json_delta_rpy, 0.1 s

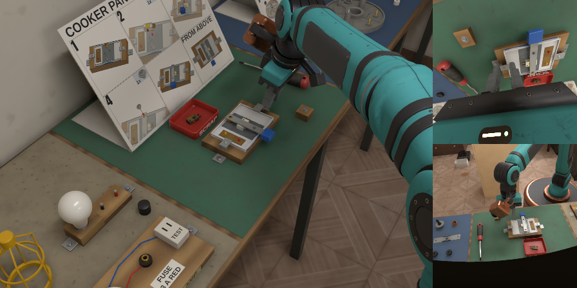R 408 -696 77, 20 -7 -98, 36 93 0, 21. Camera 335 143 788, 16 -68 -72, -97 -23 0

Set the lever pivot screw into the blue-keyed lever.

{"arm": {"position": {"x": -17.5, "y": -9.9, "z": -4.0}, "rotation": {"roll": 0.8, "pitch": 2.8, "yaw": 0.0}}}
